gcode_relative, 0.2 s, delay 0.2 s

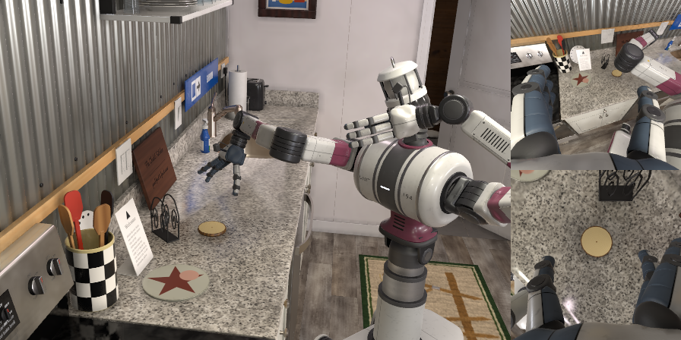R 435 -512 1081, 45 3 -89, 13 -99 3, 126, tips 0 -76 145, 23 102 130, 0 74 147, -23 102 130. L 403 82 1424, 44 -83 -35, -89 -44 -7, 126, tips 0 76 145, 23 -74 147, 0 -74 147, -23 -74 147. Camera 1446 1021 1819, -56 -75 -35, -80 59 3

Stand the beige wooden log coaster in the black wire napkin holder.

T1 G91 G1 X3.9 Y-1.4 Z-19.9 A0.4 B1.2 C0.6 S126.1
